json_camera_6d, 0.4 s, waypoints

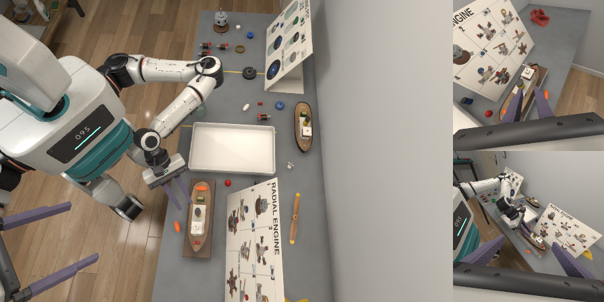R -326 178 542, 60 -16 79, 62 71 -33, 128. L -144 175 839, 32 80 50, -85 48 -21, 30. Base. Camera 1004, 1 -40 -92
{"right": {"position": [-0.326, 0.178, 0.542], "rotation": [0.507, -0.684, -0.525, 0.621, 0.712, -0.328], "gripper": 0.128}, "left": {"position": [-0.144, 0.175, 0.839], "rotation": [0.410, 0.357, -0.839, -0.852, 0.478, -0.213], "gripper": 0.030}, "base": [0.000, 0.000, 0.000]}

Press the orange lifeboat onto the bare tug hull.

{"right": {"position": [-0.326, 0.178, 0.542], "rotation": [0.506, -0.683, -0.526, 0.621, 0.712, -0.328], "gripper": 0.128}, "left": {"position": [-0.196, 0.228, 0.874], "rotation": [0.304, 0.397, -0.866, -0.921, 0.355, -0.160], "gripper": 0.030}, "base": [0.000, 0.000, 0.000]}
